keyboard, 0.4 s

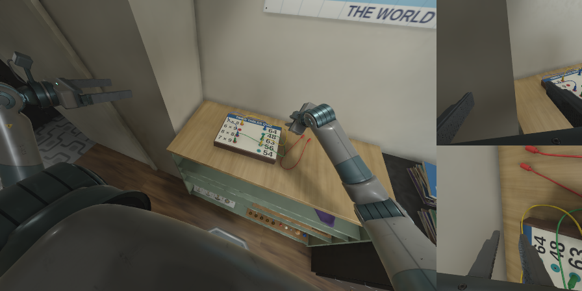R 370 523 550, 11 72 68, -46 65 -61, 34. L -367 297 484, 57 36 74, 80 -4 -59, 128. Base. Camera 1471, 0 80 60, 100 0 0

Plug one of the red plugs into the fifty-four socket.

R> d47 f9 s11 i4 e28 j15
